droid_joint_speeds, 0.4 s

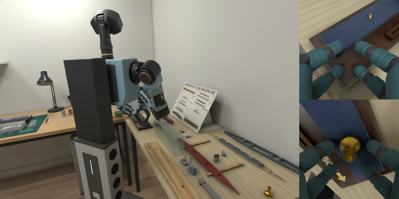R joints 25 1 -51 93 24 -113 125, 359 10 43, -11 -4 -99, 35 -94 0, 39, tips 19 -26 131, 19 30 131, -19 25 131, -19 -25 131. L joints 15 42 -24 79 102 -69 2, 470 201 46, 12 -81 -57, -99 -15 0, 13, tips 19 15 131, 19 -15 131, -19 -16 131, -19 15 131. Torso joints 731. Base. Camera -670 -658 537, 83 48 -27, 49 -87 -6

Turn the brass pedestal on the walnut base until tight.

[0.40, 0.24, -0.49, 0.02, 0.34, 0.21, -1.83, 0.68, 0.000, 0.000, 0.000, 0.000, 0.000, 0.000, 0.000, 0.000, 0.000, 0.000, 0.000, 0.000, 0.00, 0.00, 0.00, 0.00, 0.00, 0.00, 0.00, 0.88, 0.000, 0.000, 0.000, 0.000, 0.000, 0.000, 0.000, 0.003, 0.000, 0.000, 0.000, 0.000, 0.000, 0.000, 0.000, 0.000]
